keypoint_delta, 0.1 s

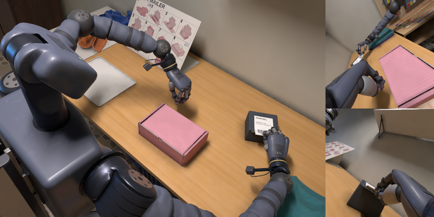R 438 882 697, 7 57 82, 11 -82 56, 0, tips 15 41 123, 21 52 126, 4 54 124, -12 52 122, -27 51 109. L 93 845 836, 2 99 -11, -75 8 66, 0, tips 13 -40 124, 22 -49 125, 4 -53 125, -12 -51 122, -27 -53 109. Base. Camera 1752, 3 73 68, 100 -4 0

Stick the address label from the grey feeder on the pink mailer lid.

R501477505500504496501496501t501514495i499489496m500498499r500498499l500499500 L500500500t501496499i501499500m500500499r500500500l500500500 B500500500
